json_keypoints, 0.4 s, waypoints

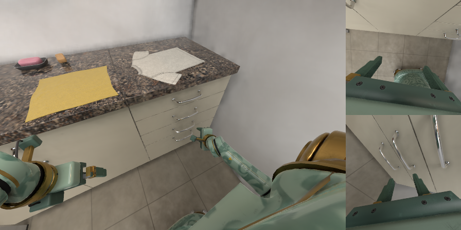R 471 -367 108, 70 -24 -67, 59 -33 74, 50. L 437 143 335, 23 -6 -97, -23 -97 1, 110. Base. Head -31 49. Camera 236 -41 700, 56 -34 -75, -52 -85 0
{"right": {"points": [386.2, -338.7, 187.9, 450.3, -355.5, 82.0, 491.3, -378.8, 133.4]}, "left": {"points": [409.1, 149.9, 451.2, 422.2, 79.4, 335.1, 451.6, 206.1, 334.3]}, "base": [0.0, 0.0, 0.000], "head": [-0.549, 0.850]}

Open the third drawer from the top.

{"right": {"points": [393.5, -338.4, 136.3, 481.6, -347.0, 48.0, 515.0, -349.7, 109.3]}, "left": {"points": [428.8, 210.2, 441.3, 445.3, 137.6, 326.9, 481.4, 262.5, 326.7]}, "base": [0.1, 0.0, 0.000]}
